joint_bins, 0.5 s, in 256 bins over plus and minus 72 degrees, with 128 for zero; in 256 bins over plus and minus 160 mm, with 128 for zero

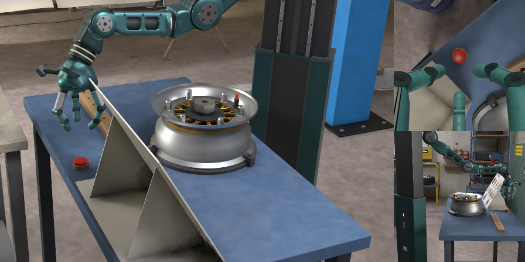R joints 45 46 49 15 -57 156, 525 -407 126, 0 0 -100, -91 42 0, 47, tips 0 -32 152, 27 16 152, -27 16 152. Torso joints 824. Base. Camera 1811 284 813, -86 -26 -44, -31 95 4

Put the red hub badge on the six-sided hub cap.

128 128 127 128 129 127 81 128 128 128 128 128 128 128 128 128 97 128 128 128
